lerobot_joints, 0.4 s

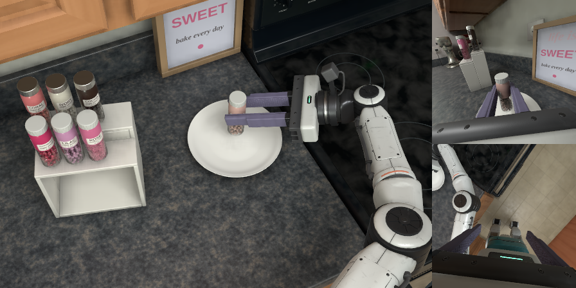R joints 152 0 -102 73 -28 100 -108, 300 55 361, 0 0 -100, 0 -100 0, 128. L joints 83 -8 100 44 11 79 100, 488 594 105, -45 85 -26, 88 47 0, 32. Torso joints 369. Camera -55 238 942, 45 33 -83, 60 -80 1
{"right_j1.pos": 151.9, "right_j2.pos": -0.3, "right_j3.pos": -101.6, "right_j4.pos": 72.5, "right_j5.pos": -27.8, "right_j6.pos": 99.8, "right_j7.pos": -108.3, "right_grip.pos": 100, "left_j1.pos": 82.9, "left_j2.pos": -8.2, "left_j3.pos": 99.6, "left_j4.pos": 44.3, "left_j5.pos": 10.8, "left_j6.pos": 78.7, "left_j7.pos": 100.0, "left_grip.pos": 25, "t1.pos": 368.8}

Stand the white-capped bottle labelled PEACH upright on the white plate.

{"right_j1.pos": 151.9, "right_j2.pos": -0.2, "right_j3.pos": -101.6, "right_j4.pos": 72.6, "right_j5.pos": -27.8, "right_j6.pos": 99.8, "right_j7.pos": -108.2, "right_grip.pos": 100, "left_j1.pos": 79.8, "left_j2.pos": -6.6, "left_j3.pos": 99.6, "left_j4.pos": 40.7, "left_j5.pos": 11.9, "left_j6.pos": 79.8, "left_j7.pos": 102.6, "left_grip.pos": 22, "t1.pos": 368.8}
